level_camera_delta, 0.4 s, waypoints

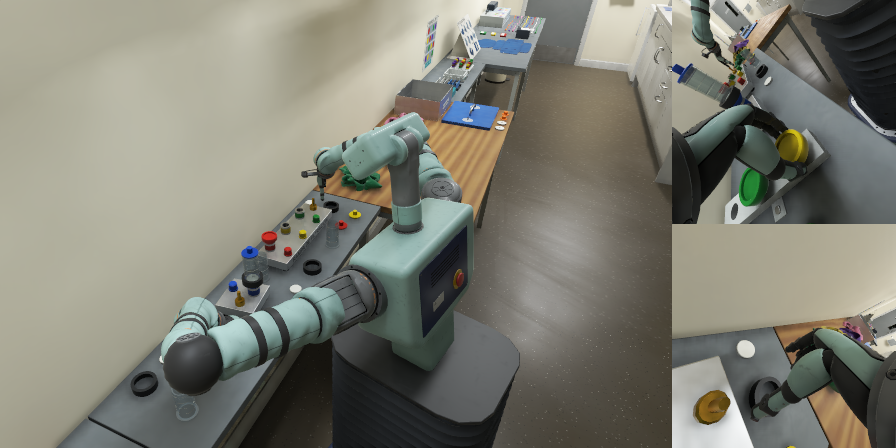R -37 887 1541, 0 100 0, -6 0 100, 59, tips 13 -10 103, 13 87 104, 5 36 63. L -239 917 816, 0 100 0, -40 0 -92, 44, tips 13 -10 104, 18 -67 105, 3 -67 105. Base. Camera 1764, 1 56 83, 100 -2 0

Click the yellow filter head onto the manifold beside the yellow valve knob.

R500500500500500500486t500512497i500490496m500500500 L501472503500500500485t501486498i500509499m500505499 B500500500
